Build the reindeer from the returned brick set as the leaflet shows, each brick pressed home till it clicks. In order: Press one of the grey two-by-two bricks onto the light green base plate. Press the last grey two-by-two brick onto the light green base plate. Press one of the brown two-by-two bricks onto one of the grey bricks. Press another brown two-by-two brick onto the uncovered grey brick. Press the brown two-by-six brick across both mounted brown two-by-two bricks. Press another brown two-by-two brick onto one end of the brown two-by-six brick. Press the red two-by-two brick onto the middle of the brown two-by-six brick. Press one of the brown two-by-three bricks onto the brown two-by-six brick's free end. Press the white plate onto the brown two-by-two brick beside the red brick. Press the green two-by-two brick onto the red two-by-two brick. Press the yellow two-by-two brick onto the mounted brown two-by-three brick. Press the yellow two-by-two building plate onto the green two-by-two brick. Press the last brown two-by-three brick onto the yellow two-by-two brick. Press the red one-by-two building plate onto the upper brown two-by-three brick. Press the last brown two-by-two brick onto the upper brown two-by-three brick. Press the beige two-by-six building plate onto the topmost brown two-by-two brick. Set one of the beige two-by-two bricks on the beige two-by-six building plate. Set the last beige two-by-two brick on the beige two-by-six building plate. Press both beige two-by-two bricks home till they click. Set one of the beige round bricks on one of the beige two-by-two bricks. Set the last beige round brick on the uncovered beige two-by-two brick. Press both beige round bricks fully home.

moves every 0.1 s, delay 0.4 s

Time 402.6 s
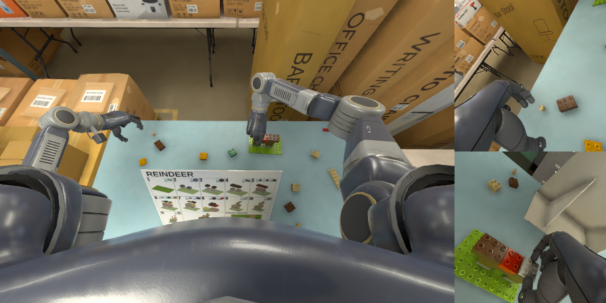C566 R534660341501600508490508401016t516525606i518567608m506545563r490543556l478542550e580584310 L400647337500600500443500418060t515491624i524416626m506416625r490460566l478461559e386595241 E500566

Rt500495500i500504499
Rt499493500i499509499m500499503r500499502l500499501
Rt498488508i498515511m500500506r500496504l500499503
Rt499486515i498515517m500498507r500499505l501498506
Rt500488515m500500506r500499503l501499504
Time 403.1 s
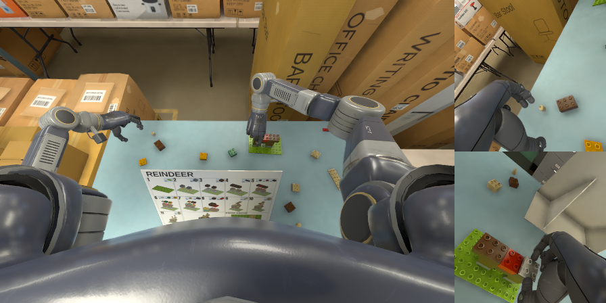C566 R534660340501600508490508401020t516522607i517569608m506545563r490543556l478542550e580584310 L400647337500600500443500418060t515491624i524416626m506416625r490460566l478461559e386595240 E500566

Rm500500505r500501505
Rt500498503i500502501l500500502
Ri500502501m500500502
Rt500499500m500500501r500500502
Rt500499500l500500502
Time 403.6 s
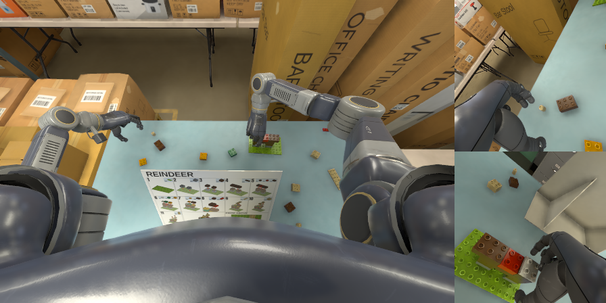C566 R534661340501600508490508401044t515507620i515588623m506543570r490541561l478540555e580584310 L400647337500600500443500418060t515491624i524416626m506416625r490460566l478461559e386595240 E500566

Rr500499501
Rr500499501
R501494499l501500501
R501483498
R501478492499500500500
R500482481496499500500e510494498
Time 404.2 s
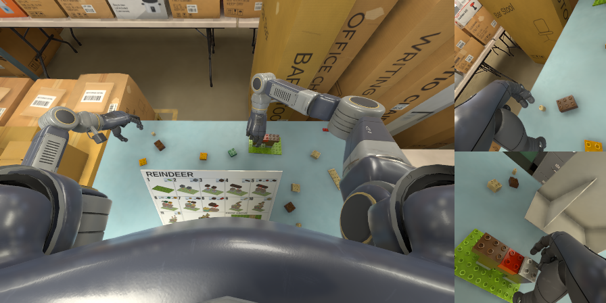C566 R534661340501600508490508401048t515504624i515590625m506544574r490541565l478539558e580584310 L400647337500600500443500418060t515491624i524416626m506416625r490460566l478461559e386595240 E500566

R500490475495500501500e510499496
R500499476495500501500
R500504482496500501500
R500505492
R500504498
